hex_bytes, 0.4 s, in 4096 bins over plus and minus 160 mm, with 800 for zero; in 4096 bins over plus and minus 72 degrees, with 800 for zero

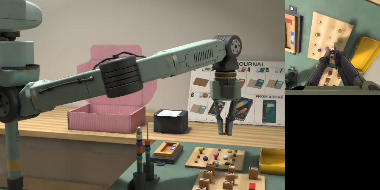R 247 271 1161, 1 100 -1, 100 -1 -1, 11. Camera 369, 0 14 99, 100 0 0

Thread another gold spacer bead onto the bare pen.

57F4CE5EC8058079A0F05
